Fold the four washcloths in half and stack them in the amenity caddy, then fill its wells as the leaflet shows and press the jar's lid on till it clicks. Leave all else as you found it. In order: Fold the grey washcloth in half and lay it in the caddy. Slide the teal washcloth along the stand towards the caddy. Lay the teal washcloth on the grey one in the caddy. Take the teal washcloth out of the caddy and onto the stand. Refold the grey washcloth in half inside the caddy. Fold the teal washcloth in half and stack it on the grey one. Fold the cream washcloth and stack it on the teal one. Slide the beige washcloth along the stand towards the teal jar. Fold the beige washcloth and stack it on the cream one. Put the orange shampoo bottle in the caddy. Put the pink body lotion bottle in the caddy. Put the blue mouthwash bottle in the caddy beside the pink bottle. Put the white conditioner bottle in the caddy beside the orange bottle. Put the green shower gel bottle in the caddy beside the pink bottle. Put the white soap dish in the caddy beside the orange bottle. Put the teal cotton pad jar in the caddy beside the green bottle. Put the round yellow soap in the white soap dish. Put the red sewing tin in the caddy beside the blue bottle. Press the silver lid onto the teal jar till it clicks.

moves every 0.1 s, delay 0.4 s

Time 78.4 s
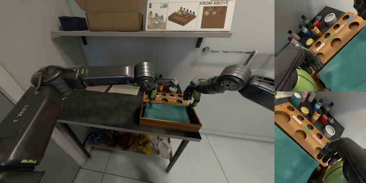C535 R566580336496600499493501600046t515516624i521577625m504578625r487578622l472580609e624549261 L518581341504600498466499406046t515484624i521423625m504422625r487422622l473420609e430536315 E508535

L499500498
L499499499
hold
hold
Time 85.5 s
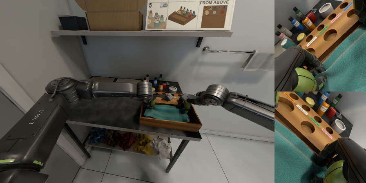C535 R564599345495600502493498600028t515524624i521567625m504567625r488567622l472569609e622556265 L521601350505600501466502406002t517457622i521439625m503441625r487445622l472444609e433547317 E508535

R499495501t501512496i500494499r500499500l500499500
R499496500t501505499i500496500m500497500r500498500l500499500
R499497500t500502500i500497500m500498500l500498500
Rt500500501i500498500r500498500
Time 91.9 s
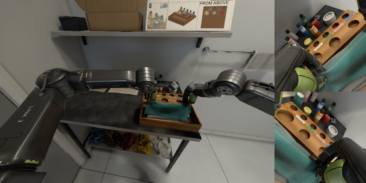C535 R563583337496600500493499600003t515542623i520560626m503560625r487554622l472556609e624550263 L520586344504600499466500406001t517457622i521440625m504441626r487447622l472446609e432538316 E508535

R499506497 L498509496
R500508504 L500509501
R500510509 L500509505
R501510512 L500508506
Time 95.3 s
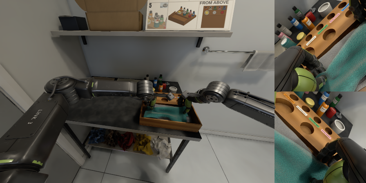C535 R564597345496600499493500600040t515521624i521575625m504577625r487572621l472575609e622555266 L521600348504600499466500406001t517457622i521440625m504441626r487447622l472446609e433546317 E508535

Rt499497501i500500501
hold
Rt500497501r500499500l500499500
Rr500498500l500498500
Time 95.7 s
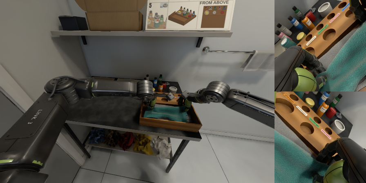C535 R564597345496600499493500600027t516530623i521570624m504574625r487570621l472572609e622555266 L521600348504600499466500406001t517457622i521440625m504441626r487447622l472446609e433546317 E508535

hold
R499498500t500496500i500502500m500501500r500502500l500502501
Rt500492500i500506500m500504500r500508500l500508501
R499497501t500489500i500508500m500506500r500511500l500512500
R499496501t500491500i500507500r500510500
R499495502
R500495502
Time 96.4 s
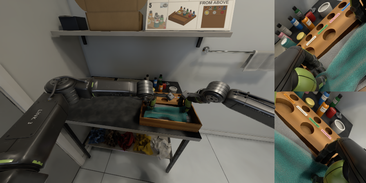C535 R564597345496600499493500600032t515525624i521571625m504574625r487568621l472571609e622555266 L521600348504600499466500406001t517457622i521440625m504441626r487447622l472446609e433546317 E508535

hold
hold
hold
Rt500504500i500498500r500497500l500497500
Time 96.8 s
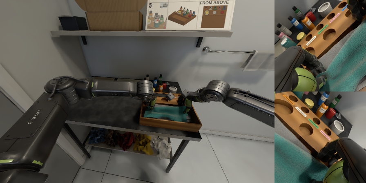C535 R564596346495600499493500600049t515515624i521579625m504579625r487580621l472581609e622554267 L521600348504600499466500406001t517457622i521440625m504441626r487447622l472446609e433546317 E508535

Rt501513499i500494500m500497500
Rt500506500i500497500m500499500l500498500
Rt501514498i500492499m500495500
Rt499497501i500498500r500496500l500497500
Rt500503500i500496500m500499500
Rt499497501m500497500r500496500l500495500
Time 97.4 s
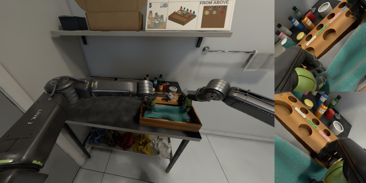C535 R564595346496600499493500600040t516522624i521576625m504578625r487577621l472579609e622554267 L521600348504600499466500406001t517457622i521440625m504441626r487447622l472446609e433546317 E508535

Ri500498500m500496500r500496500l500496500
hold
Rt500503500i500498500m500501500r500495500l500495500
Rt501512498i500494499m500499500r500496500
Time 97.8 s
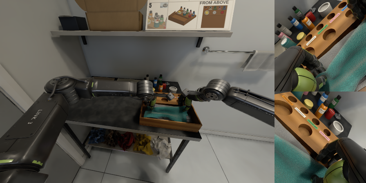C535 R564595346496600499493500600034t515525624i521572625m504575625r487574621l472576609e622554267 L521600348504600499466500406001t517457622i521440625m504441626r487447622l472446609e433546317 E508535

Rt500501500i500499500r500496500l501496500
Rt501511497i500494499m500495499r500497500l501497500
Rt502519493i500489497m500492498r500496500l500497500
Rt503526490i499485496m500491498
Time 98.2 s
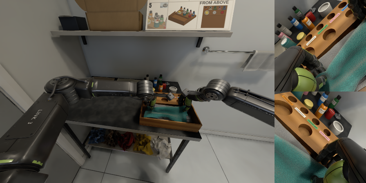C535 R564595346496600499493500600030t515526624i521569625m504572625r487569621l472571609e622554267 L521600348504600499466500406001t517457622i521440625m504441626r487447622l472446609e433546317 E508535

Rt502520492i499488496m500492498r500497500l500497500
Ri499488497m500494499r500497500l500497500
Rt502517493i500487496m500494499r500497500l500497500
Rm501494499r500497500l500497500
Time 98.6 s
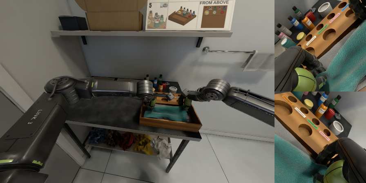C535 R564595346496600499493500600010t516539621i521562624m504566624r487565621l472567609e622554267 L521600348504600499466500406001t517457622i521440625m504441626r487447622l472446609e433546317 E508535

Rt502519491i500486495m501493498r500497500l500497500
Rt502519491i499485495m500492498r500497500l500497500
hold
Rt502520491
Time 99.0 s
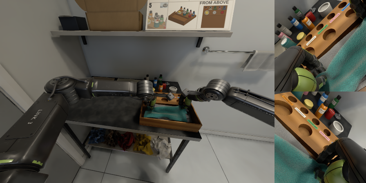C535 R564595346496600499493500600006t517541621i521562624m504563624r487561622l472563609e622554267 L521600348504600499466500406001t517457622i521440625m504441626r487447622l472446609e433546317 E508535

Rt502521491i500484495r500498500l500498500
Rm501492497
Rt502521490r500498500
Rt502522490i499483494m501491497r500498500l501498500
Rt501518492i499486495m500494498r500501500l500501500
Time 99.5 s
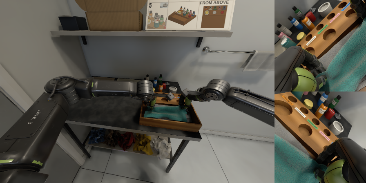C535 R564595346496600499493500600005t517541622i521561625m503562625r487558622l472559609e622554267 L521600348504600499466500406001t517457622i521440625m504441626r487447622l472446609e433546317 E508535

Rt499501499i500499499m500503500r500510501l499510501
Rt498481502i500513500m500513500r500518500l499520501
Rt498474502i500517500m500516500r500520499
Rt499472502i500519500m500515500r500514499l501512500
Rt500485501i500510500m500508500l501507499
Rt500496500i500503500r500503500
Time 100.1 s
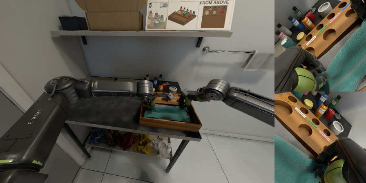C535 R564595346496600499493500600012t516537622i521564625m504566625r487565623l471567610e622554267 L521600348504600499466500406001t517457622i521440625m504441626r487447622l472446609e433546317 E508535

Ri500499500
Rm500499500
hold
hold
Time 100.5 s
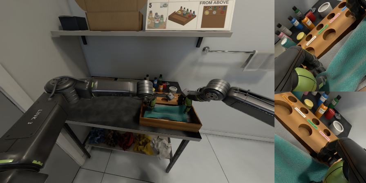C535 R564595346496600499493500600053t515512625i521581626m504580625r487579622l472581610e622554267 L521600348504600499466500406001t517457622i521440625m504441626r487447622l472446609e433546317 E508535

hold
R499498499
R499497499
R499496499
R499496500
R499495500
R499495500
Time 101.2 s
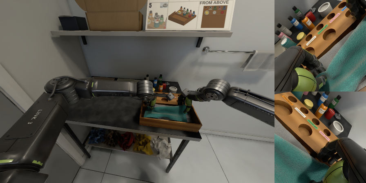C535 R564595346496600499493500600050t515514624i521580626m504579625r487580621l472582609e622554267 L521600348504600499466500406001t517457622i521440625m504441626r487447622l472446609e433546317 E508535

R499496500
hold
hold
hold
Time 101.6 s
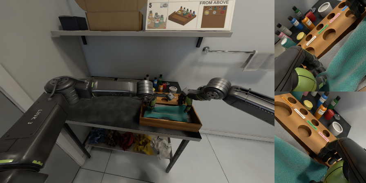C535 R564593346496600499493500600050t515514624i521580626m504579625r487580621l472582609e621554267 L521600348504600499466500406001t517457622i521440625m504441626r487447622l472446609e433546317 E508535

R499499501498500500500t500512500i500488500m500488500r500488500l500489500
R499498503495500500500
R499497504494500499500t500512500i500487500m500488500r500488500l500490500
R500497503494500499500t500503500l501495500
R500498503494500500500t500503500i500496500m500496500r500496500l500495500
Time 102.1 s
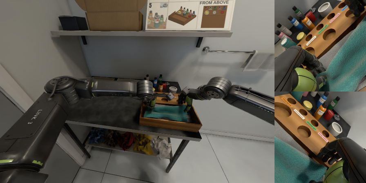C535 R564593346496600499493501600050t515514624i521579626m504579625r487580622l472581609e621554268 L521600348504600499466500406001t517457622i521440625m504441626r487447622l472446609e433546317 E508535

R500498503494500500500t500503500
R499498503494500499500t500502499i500497499r500493500l500492500
R499498504494500499500t501510497i500493498m500497499r500493500l500493500
R499498504494499499500t500502500i500500499m500501500r500501500l501501500
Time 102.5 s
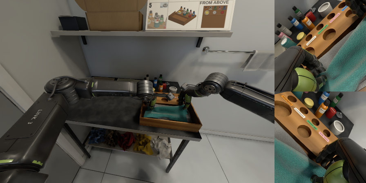C535 R565593348496599490493510599024t515526624i521565626m504565625r487566622l472569610e618552271 L521600348504600499466500406001t517457622i521440625m504441626r487447622l472446609e433546317 E508535

R499498503494499500500i500502501m500501500
R500498503494500500500t500499501i500501501m500499500r500498500l500498500
R500498503495500499500t500498501i500502501m500500501r500502500l500502500
R499501503497500499500m500500501
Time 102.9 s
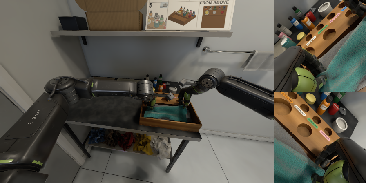C535 R565592349497598481493519598014t516532623i521560624m504563625r487560622l472561610e615551276 L521600348504600499466500406001t517457622i521440625m504441626r487447622l472446609e433546317 E508535

R499505503m500501500
R500507502
R500506501500500500500
R500504501e500500500
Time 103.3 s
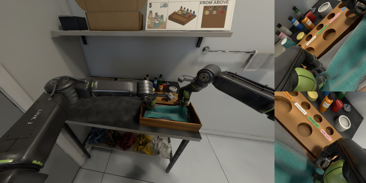C535 R565592350498596473492527596018t515530624i521563625m504563626r487562622l472564610e612550279 L521600348504600499466500406001t517457622i521440625m504441626r487447622l472446609e433546317 E508535

R499503500e500499500
Re500500500
hold
hold
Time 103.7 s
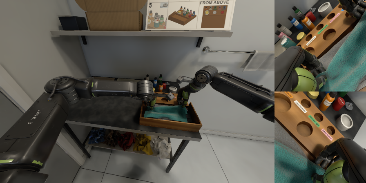C535 R565595352498596472492528596020t515529625i521564626m504564625r487565622l473567610e612551279 L521600348504600499466500406001t517457622i521440625m504441626r487447622l472446609e433546317 E508535

R500499499
R500500499t500507500i500494500m500495500r500495500l500494500
R499501499
Ri500494500m500495500r500495500l500494499
R499499499t500506500i500493500m500495500r500495500l500494499
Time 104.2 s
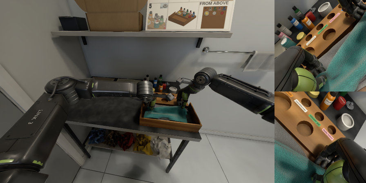C535 R565596352498596472492527596020t515529625i521564626m504564625r487565622l473567610e612552279 L521600348504600499466500406001t517457622i521440625m504441626r487447622l472446609e433546317 E508535

Rt499506500i500493500m500495500r500495500l500494500
Rt499507499i500493499m500494499r500495500
Rt499509499i500491498m500494499r500494500l500495500
Rt500506499m500494500r500494500l500494500
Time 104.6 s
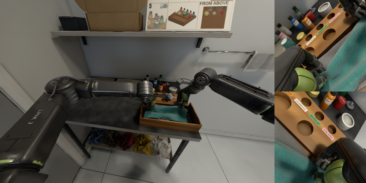C535 R565597352498596472492527596009t516535625i521559626m504559626r487560622l472560609e612552279 L521600348504600499466500406001t517457622i521440625m504441626r487447622l472446609e433546317 E508535

Ri500496499m500494500r500494500l500494500
Ri499497499m500492499r500495500
Rt500513496i499493498m500496498
Rt501526491i498486495m501494496
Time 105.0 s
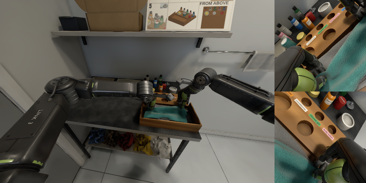C535 R565597351498596472492527596003t516536626i522554627m504555626r487553622l472554609e612552279 L521600348504600499466500406001t517457622i521440625m504441626r487447622l472446609e433546317 E508535

Rt503537484i498480491m501491494
Rt504539482i498479491m501489494
hold
Rm502489494
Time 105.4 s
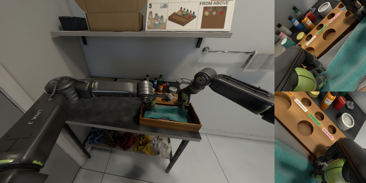C535 R565597352498596472492527596002t516536626i522554627m503552627r487547622l472549609e612552279 L521600348504600499466500406001t517457622i521440625m504441626r487447622l472446609e433546317 E508535

Rt504538482i499479491
hold
hold
hold
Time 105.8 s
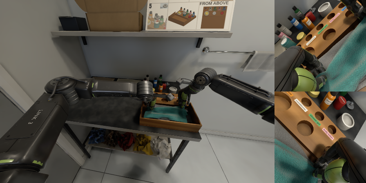C535 R565597352498596472492527596000t515537626i520552626m502553627r487547622l472549609e612552279 L521600348504600499466500406001t517457622i521440625m504441626r487447622l472446609e433546317 E508535

R499497499t503535485i498483493m500491495r500502500l500502500
R499495500t501518492i499497498m500500497r500507500l499508501
R499494500t500498498i499509500m500510499r500516500l499515501
R499494500t499490498i499513500m501514500r500517500l500515500
R500495500t499487499i499514500m501512500l501509499
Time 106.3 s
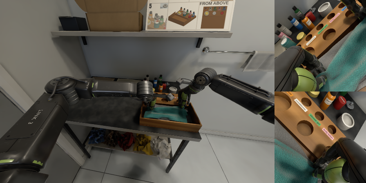C535 R565597351498596472492528596000t516537626i521552626m504553626r487547622l472549609e612552279 L521600348504600499466500406001t517457622i521440625m504441626r487447622l472446609e433546317 E508535

R500497501i500509499m500506500l501505499
R499500500t500497500i500502499l501504499
R499501500m500499500
R499502499m500499500l500502500
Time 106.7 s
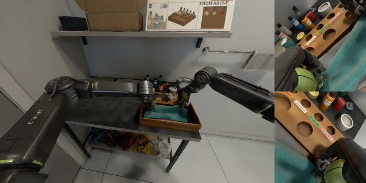C535 R565595352498596472492528596014t515533624i521561626m504563625r487563622l472563610e612551280 L521600348504600499466500406001t517457622i521440625m504441626r487447622l472446609e433546317 E508535

R499503498
R500504498
R500505498
R499504497
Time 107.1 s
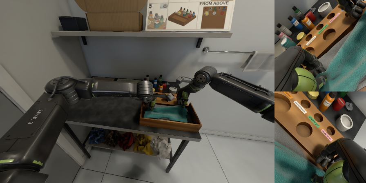C535 R565595352498596472492527596024t515527624i521566625m504566625r487566622l473568609e611552280 L521600348504600499466500406001t517457622i521440625m504441626r487447622l472446609e433546317 E508535

R498503497
hold
R499500499
hold
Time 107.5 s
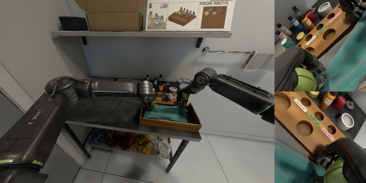C535 R565598352498596472492528596023t515528624i521566625m504566625r487566622l472568609e612553279 L521600348504600499466500406001t517457622i521440625m504441626r487447622l472446609e433546317 E508535

hold
Rt500504500i500496500m500496500r500494500l500495500
hold
Rt500504500i500495500m500496500r500494500l500495500
Rt500504500i500495500m500496500r500494500l500495500
Rt500504500i500495500m500496500r500494500l500495500
